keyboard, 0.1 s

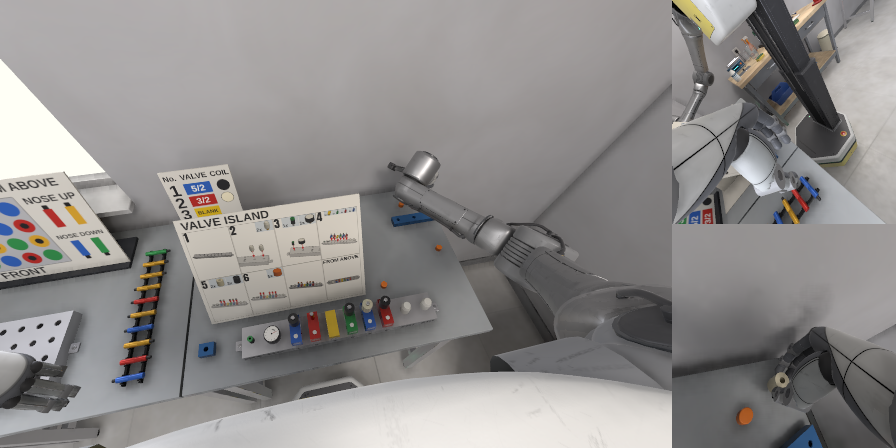R 281 718 647, 0 100 0, 58 0 81, 19, tips 16 33 134, 26 67 135, 7 68 135, -11 43 70. L -492 550 38, 0 100 0, -98 0 18, 45, tips 14 -20 134, 26 -81 136, 6 -81 135, -11 -44 71. Base. Head -11 54. Camera 752, 0 81 58, 100 0 0

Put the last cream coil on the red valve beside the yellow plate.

R> a1 r10 s7 q4 x16 thumb 0 -2 1 ring 0 0 -1
